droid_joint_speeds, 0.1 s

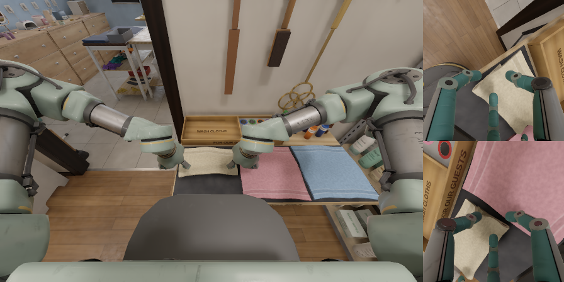R joints 100 30 -114 134 -143 90 82, 417 -115 57, 32 0 -95, -95 -1 -32, 49, tips 0 -32 147, 28 16 147, -28 16 147. L joints 104 32 -119 135 -141 85 84, 416 137 58, 32 0 -95, 95 0 32, 49, tips 0 33 147, 28 -17 147, -28 -16 147. Torso joints 269. Base. Head 0 49. Camera 104 0 541, 66 0 -75, 0 -100 0

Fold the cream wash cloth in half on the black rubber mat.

[0.08, 0.01, 0.13, -0.23, 0.52, -0.06, -0.33, 0.65, 0.000, 0.000, 0.000, 0.000, 0.000, 0.000, 0.000, 0.000, 0.000, 0.05, 0.03, 0.09, -0.14, 0.34, -0.06, -0.23, 0.66, 0.000, 0.000, 0.000, 0.000, 0.000, 0.000, 0.000, 0.000, 0.000, 0.000, 0.000, 0.000, 0.00, 0.00, 0.00]
